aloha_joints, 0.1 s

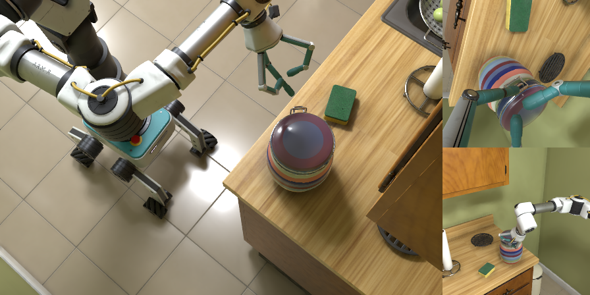R joints 96 4 -85 84 -123 97 -91, 621 117 213, 59 -14 -80, 77 -18 61, 8, tips 0 0 200, 13 8 146, -13 8 146. Torso joints 435. Camera 867 -386 1375, -25 24 -94, 82 57 -7
[1.667, 0.070, -1.484, 1.467, -2.150, 1.695, -1.581, 0.05, 0.000, 0.000, 0.200, 0.013, 0.008, 0.146, -0.013, 0.008, 0.146, 0.435]

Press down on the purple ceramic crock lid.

[1.725, 0.059, -1.420, 1.460, -2.058, 1.762, -1.600, 0.05, 0.000, 0.000, 0.199, 0.013, 0.008, 0.146, -0.013, 0.008, 0.146, 0.435]
